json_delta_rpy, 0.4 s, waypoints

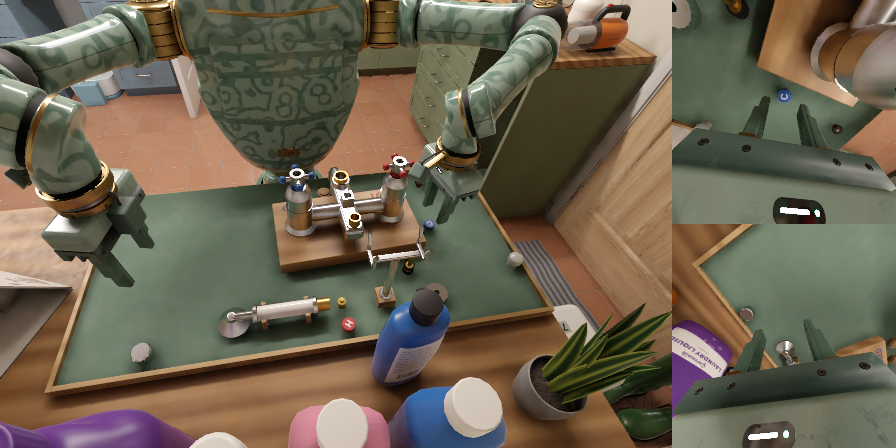R 578 -239 1038, 0 1 -100, -97 24 0, 54. L 483 264 960, 0 0 -100, -98 -21 0, 39. Base. Camera 892 -19 1440, -63 13 -76, 17 98 3

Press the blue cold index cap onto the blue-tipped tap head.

{"right": {"position": {"x": 0.0, "y": 0.1, "z": -0.1}, "rotation": {"roll": 0.0, "pitch": 0.0, "yaw": 0.1}}, "left": {"position": {"x": 0.8, "y": -1.0, "z": -20.9}}, "base": {"forward": 0.1, "left": 0.0, "turn_left": 0.0}}
